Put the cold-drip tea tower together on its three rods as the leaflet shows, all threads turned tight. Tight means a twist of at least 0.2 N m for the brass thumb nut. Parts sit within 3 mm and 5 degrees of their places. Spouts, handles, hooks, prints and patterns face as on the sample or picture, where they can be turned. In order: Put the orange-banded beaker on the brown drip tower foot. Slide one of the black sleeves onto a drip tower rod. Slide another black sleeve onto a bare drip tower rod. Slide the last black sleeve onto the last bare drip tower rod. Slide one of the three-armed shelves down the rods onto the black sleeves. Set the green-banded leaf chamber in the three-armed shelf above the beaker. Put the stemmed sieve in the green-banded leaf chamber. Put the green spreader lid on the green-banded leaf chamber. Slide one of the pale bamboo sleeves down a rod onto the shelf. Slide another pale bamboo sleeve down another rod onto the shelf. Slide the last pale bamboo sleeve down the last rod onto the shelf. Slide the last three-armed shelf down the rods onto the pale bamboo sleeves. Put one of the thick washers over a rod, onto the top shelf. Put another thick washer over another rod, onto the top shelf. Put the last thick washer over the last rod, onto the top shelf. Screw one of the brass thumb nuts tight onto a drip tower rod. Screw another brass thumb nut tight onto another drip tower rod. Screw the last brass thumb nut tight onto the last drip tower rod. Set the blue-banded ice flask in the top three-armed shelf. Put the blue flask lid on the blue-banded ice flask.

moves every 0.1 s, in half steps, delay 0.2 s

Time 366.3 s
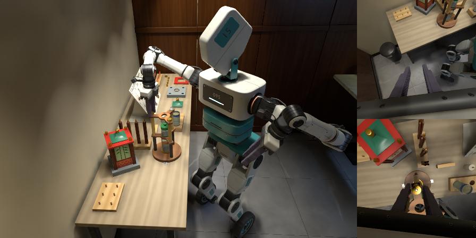C534 R455695544498600501528499596036e455635618 L560677429453587516532500595036e650661440

R500500500500460500500e502498502
R500492500500462500500
R500478500500462500500
R500468500500462500500
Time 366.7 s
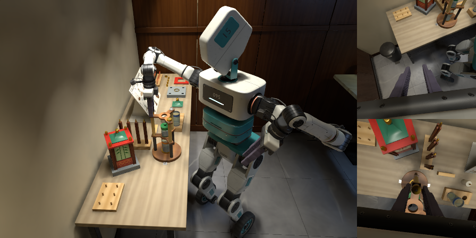C534 R455694544498600501499499600036e455635619 L560677429453587516532500595036e650660440

R500466500500462500500
R495468507500460500508
R485472516500460500500
R472478534500462500500
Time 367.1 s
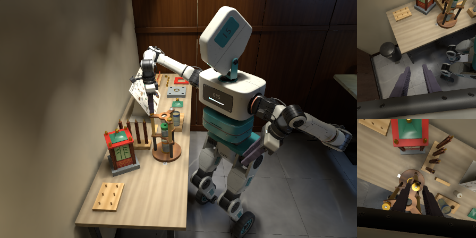C534 R455687545498600500469499595036e455634619 L560677429453587516532500595036e650660440

R454486555500462500500
R441492569500464500500
R439496573500470498500
R444496567502480500500e514524537
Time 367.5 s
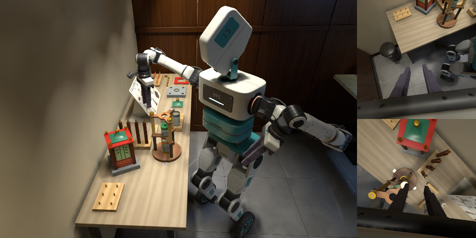C534 R445684556498600499444500583044e457640627 L560677429453587516532500595036e650661440

R454496557502494500500
R466496541502504500500
R479498525
R490498512
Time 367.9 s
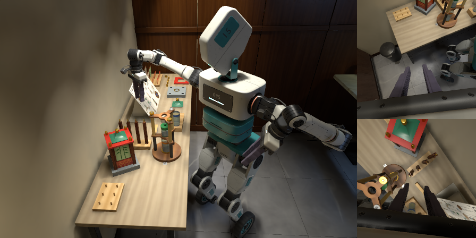C534 R435683568499600499438500578044e459645633 L560677429453587516532500595036e650660440

R495498505
hold
hold
hold
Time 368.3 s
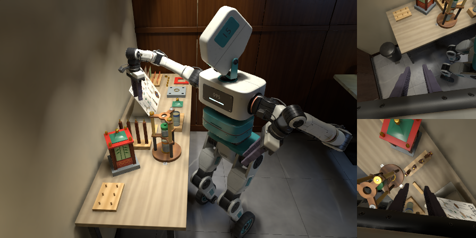C534 R433683570499600500438500579044e460646634 L560677429453587516532500595036e650660440

B499500502
B496500507
B491500515
R502500500 B487500523
R502500498 B482499530
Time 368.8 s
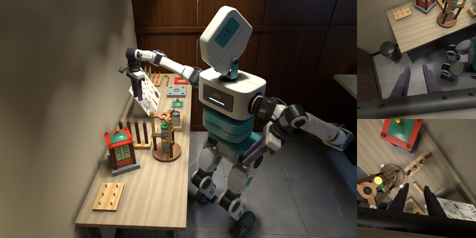C534 R434683568499600500437500577044e459646632 L564677430453587515530500595036e654660443

L502500500 B478499538
B474499545
B471499551
L502500500 B467498557
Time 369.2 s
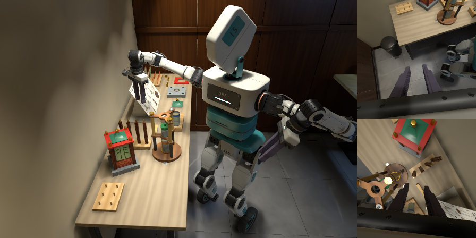C534 R440683559499600500428500570044e458645626 L584677437451587509519500598036e673660460

R500500500 B464498563
B461498568
R500498498 L502500500 B459497572
B457497575
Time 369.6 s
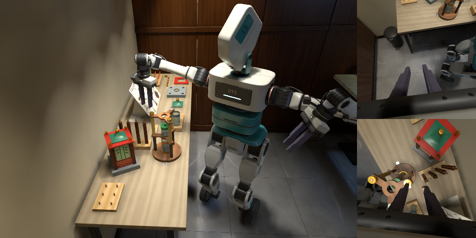C534 R453683545499600500417500555044e457645614 L617677453450587500500500600036e700661492

B456497578
B454497580
B453496582
B453496583
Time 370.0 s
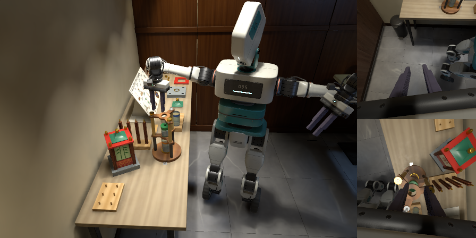C534 R471683531499600499406499534044e459645600 L653677481452587488476500597036e724661538

B453496582
L500500500 B454497581
B455497579
B456497577
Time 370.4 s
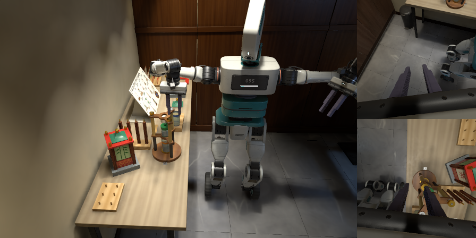C534 R494683523499600499400499509044e465645586 L682677519456587476453500588036e736661593

B457497574
B460497570
B463497566
L498500498 B466498560
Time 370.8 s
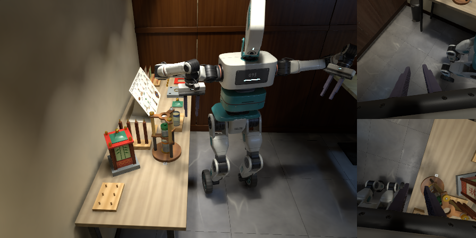C534 R516682520500600499401499486044e473645575 L700677560463587467434500575036e736661643

R498502500 B469499555
B472499548
B476499542
L498500498 B480499535
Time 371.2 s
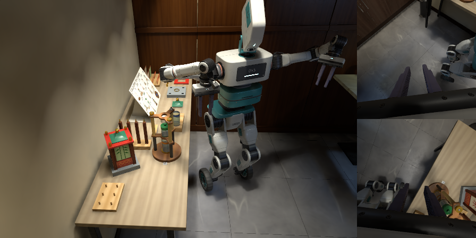C534 R532683521500600499405499470044e481645568 L707677591469587461422500563036e728661680

B484500527
R500500500 B489500519
B494500512
R498500500 L499500496
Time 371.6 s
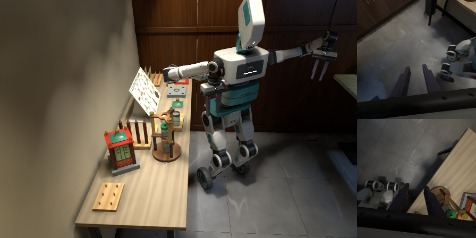C534 R540683523500600499408499461044e485645565 L708677608472587458417500556036e722661698

B499500497
B498500490
B497500483
B496500477
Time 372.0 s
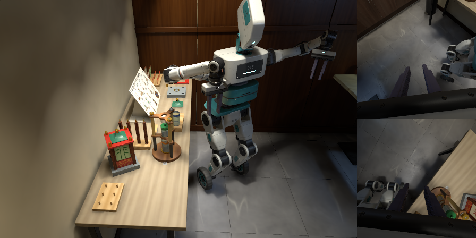C534 R539683524500600499408499462044e484646566 L707677608472587459417500556036e722660698

R498502500 B495500471
B494500466
L500500500 B493500460
B492501454
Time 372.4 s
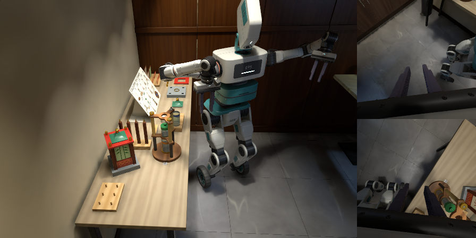C534 R527683531500600499405500470044e476646578 L702677600469587461422500563036e724660688

L498500498 B491501449
B490500444
B489500439
R498500502500502500500 B489501435
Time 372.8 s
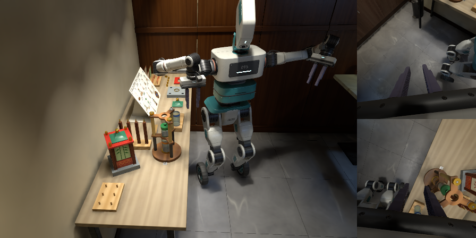C534 R508683546500600499401500485044e464646600 L692677587463587467433500574036e727660671

B489501431
B488501427
B487501424
B486501422
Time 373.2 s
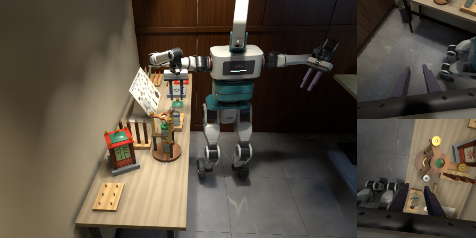C534 R485683570500600499400500507044e454646632 L674677572457587475450500587036e726660647

B486501420
L500500500 B486501418
B486501416
B486501416
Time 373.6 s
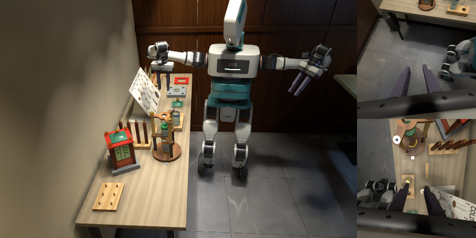C534 R467683604499600499405500531044e452646672 L650677560452587486473500596036e719660620

R500500502 B486501416
B486501416
B486501417
B486501418
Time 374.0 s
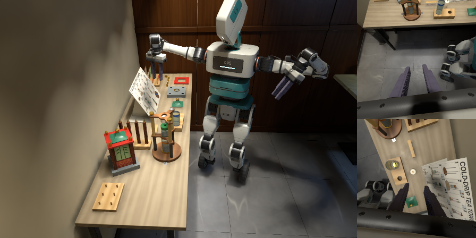C534 R456683644499600499416500554044e459646713 L622677554450587499498500600036e704660594

B486501420
B487501422
B487501425
B488501428
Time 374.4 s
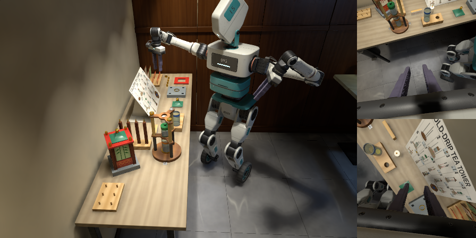C534 R456683683499600499432500573044e476646749 L595677555452587511523500597036e684660574

B488501431
B489501435
R498500498 B490500440
B491500445
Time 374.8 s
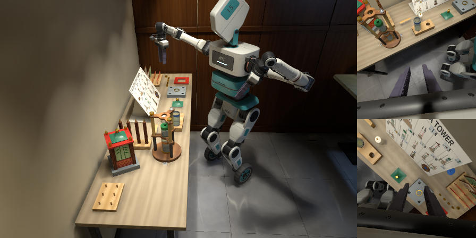C534 R464683716499600499449500586044e498646776 L572677561455587521543500590036e663660560

B491500450
L502500498 B492501455
B493501460
B494500466
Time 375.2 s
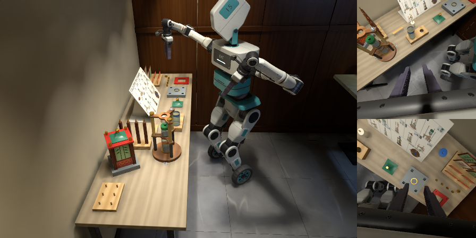C534 R474683738499600500463500593044e516646793 L557677569459587528556500583036e647660554

B496500472
R500500500 B497500478
B497500485
R499500496500498500500 L502500498 B498500491
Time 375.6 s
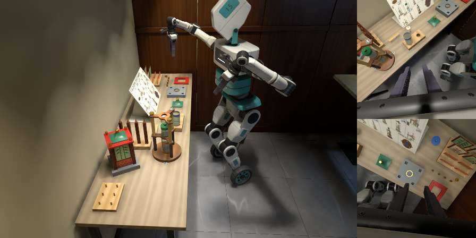C534 R481683750499600500471500596044e528646801 L548677574462587531564500577036e637660551

hold
hold
R496510510500502500500
R494524525500504500500
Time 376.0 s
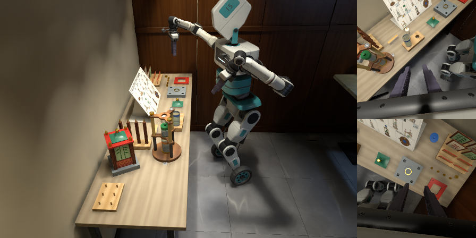C534 R482683752499600500472500596044e530646802 L547677575462587532565500576036e635660551

R486544544500506500500
R479558559500508500500
R478566569500508500500
R477570571500510500500
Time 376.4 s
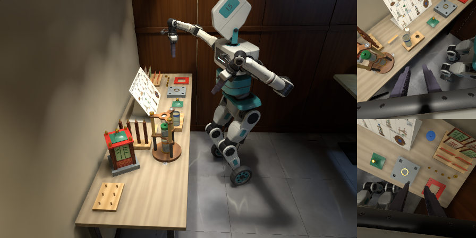C534 R479691760499600500476500597044e534652805 L547677575462587532565500576036e636660551

R477572571502510500500
R475570573502510500500
R475570573500510500500
R475570573500510500500
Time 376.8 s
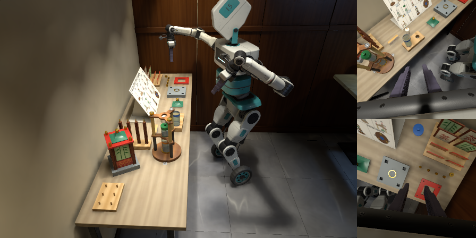C534 R474707776500600500483500599044e539659809 L547677575462587532565500576036e636660551

R475572573502510500500
R477570571502510502500
R477570573502510502500
R477570573500510500500
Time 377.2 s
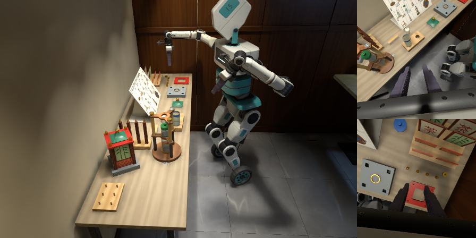C534 R469723792500600500491500600044e542662810 L547677575462587532565500576036e636660551

R475570571500508500500
R473570570502508502500
R475570571502510502500
R476568569500510500500
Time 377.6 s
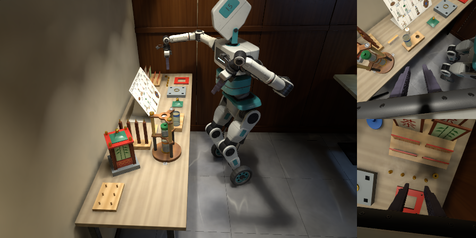C534 R464738808500600500498500600044e538662808 L547677575462587532565500576036e636660551

R477560561500508500500
R481548550502506502500
R488532532502506502500
R493518519 L500500500
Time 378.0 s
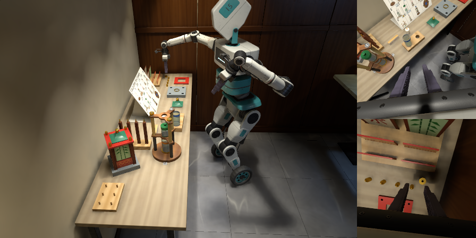C534 R459752822501600500504500600044e529663803 L547677575462587532565500576036e636660551

L500500500
R498502500
hold
hold
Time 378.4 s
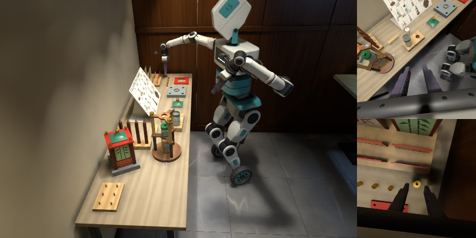C534 R458754824500600500506500600044e526664801 L547677575462587532565500576036e635660551

hold
hold
hold
R502500502
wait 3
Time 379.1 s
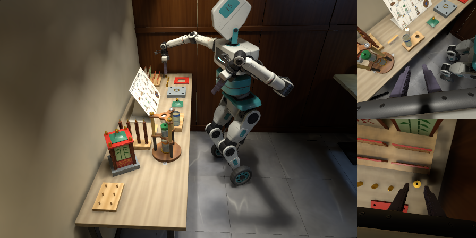C534 R459754824500600500506500600044e527664801 L547677575462587532565500576036e635660551

R500518500
R500536502
R500548500
R498550500
R500536500
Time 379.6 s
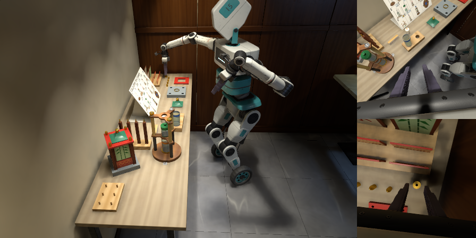C534 R459759824500600500506500600044e524666800 L547677575462587532565500576036e636660551

R500518500
R500506502 L500500500
R500502500
hold
